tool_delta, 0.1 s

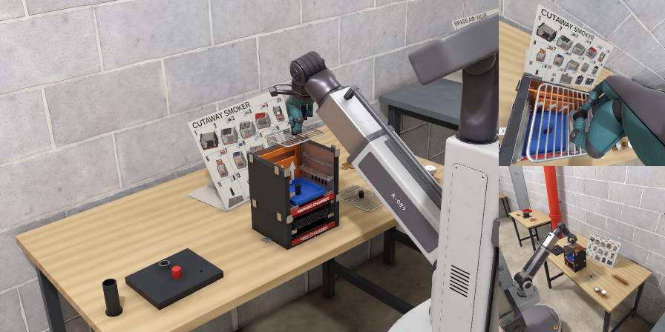R 90 653 1638, 1 100 -5, -14 5 99, 0, tips 18 34 104, 19 60 104, 7 32 71, -8 28 65, -17 31 57. Base. Camera 959, -2 41 91, 100 6 0

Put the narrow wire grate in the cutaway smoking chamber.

R499500505t500505496i501492495m500500501r500500499l500500501
